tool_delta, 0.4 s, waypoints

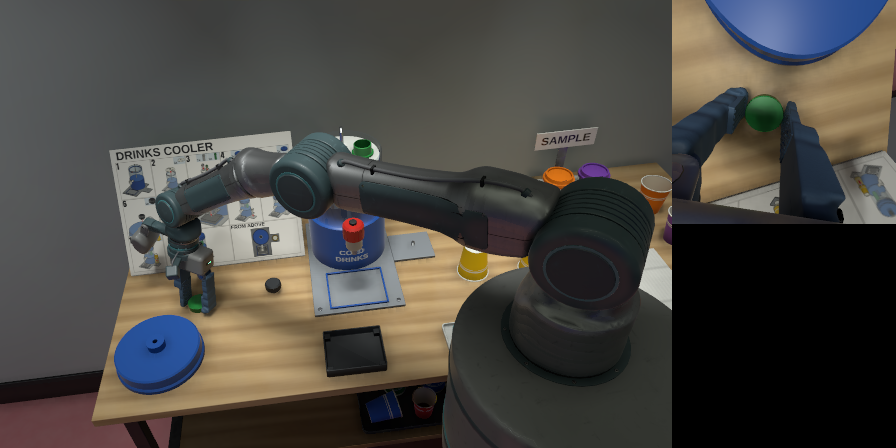R -388 920 861, -14 98 -12, -91 -8 41, 45. Base. Camera 936, -4 64 77, 100 6 0

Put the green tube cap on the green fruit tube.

R503478373499499509490 B500500500
